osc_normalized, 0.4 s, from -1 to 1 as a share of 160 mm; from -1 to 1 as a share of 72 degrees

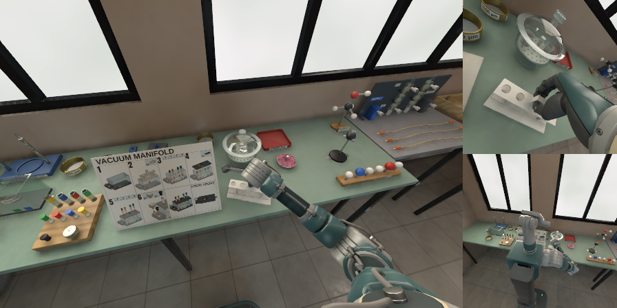R 530 -191 89, -1 0 -100, 91 -41 -1, 9, tips 15 35 124, 24 59 125, 6 59 125, -10 40 63, -21 39 57. Base. Head -12 46. Camera 132 -21 703, 68 -14 -72, -21 -98 0

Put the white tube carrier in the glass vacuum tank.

[-0.002, 0.001, 0.321, 0.000, 0.000, 0.000, 1.00, 0.000, 0.000, 0.000, -0.003, -0.007, 0.002, -0.003, -0.006, 0.001, 0.001, 0.000, -0.023, 0.001, 0.005, -0.020, 0.000, 0.000, 0.000, 0.000, 0.000]
